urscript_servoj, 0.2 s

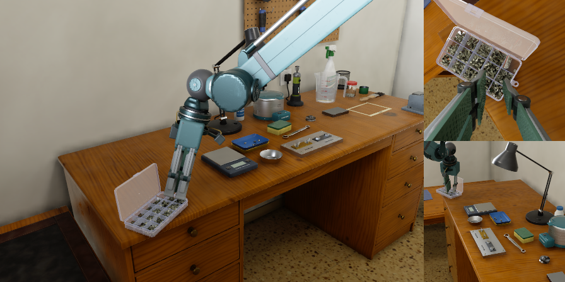R joints 17 55 131 15 79 -27, 1059 -227 813, 25 19 -95, 17 -97 -15, 32. Torso joints 170. Camera 783 647 1345, 17 -90 -39, -98 -18 -3
servoj([0.2898, 0.9535, 2.2896, 0.2586, 1.3850, -0.4634])
rq_move(206)
set_torso([0.170])

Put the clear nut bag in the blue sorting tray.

servoj([0.2651, 0.9680, 2.2557, 0.1671, 1.4179, -0.2953])
